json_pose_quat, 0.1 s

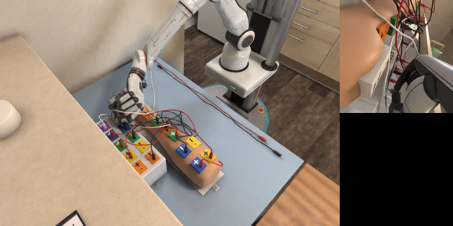R 838 -19 145, 97 -6 -25, 8 99 7, 0, tips 23 53 155, 26 78 158, 9 64 89, -14 61 79, -31 60 72. Base. Camera 1013 553 860, -39 -48 -79, -74 67 -3
{"arm": {"position": [0.838, -0.019, 0.145], "rotation": [0.612, 0.056, 0.789, 0.002], "gripper": 0.000, "thumb": [0.023, 0.053, 0.155], "index": [0.026, 0.078, 0.158], "middle": [0.009, 0.064, 0.089], "ring": [-0.014, 0.061, 0.079], "little": [-0.031, 0.060, 0.072]}, "base": [0.000, 0.000, 0.000]}

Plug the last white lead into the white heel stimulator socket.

{"arm": {"position": [0.827, -0.023, 0.144], "rotation": [0.612, 0.055, 0.789, 0.002], "thumb": [0.025, 0.063, 0.150], "index": [0.028, 0.068, 0.153], "middle": [0.009, 0.064, 0.088]}}
